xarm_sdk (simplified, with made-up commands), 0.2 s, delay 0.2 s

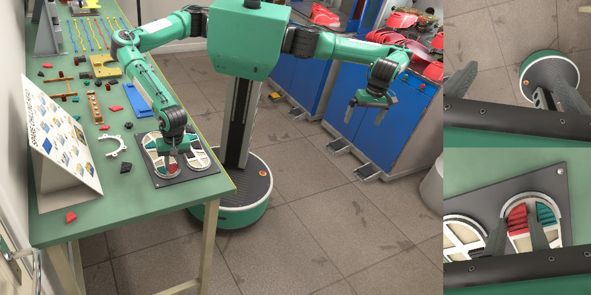R 678 -98 899, -1 0 -100, 55 -83 0, 30. L 346 528 1053, 0 0 -100, 29 -96 0, 110. Base. Camera 1475 225 1700, -76 -15 -63, -27 96 9
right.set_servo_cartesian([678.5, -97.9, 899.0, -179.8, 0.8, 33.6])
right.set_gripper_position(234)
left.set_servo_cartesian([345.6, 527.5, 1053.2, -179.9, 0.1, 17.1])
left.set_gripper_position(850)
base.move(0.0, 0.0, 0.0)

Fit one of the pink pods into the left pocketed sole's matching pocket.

right.set_servo_cartesian([678.4, -97.9, 896.2, -179.8, 0.8, 33.6])
right.set_gripper_position(312)
left.set_servo_cartesian([345.7, 527.6, 1053.1, -179.9, 0.1, 17.1])
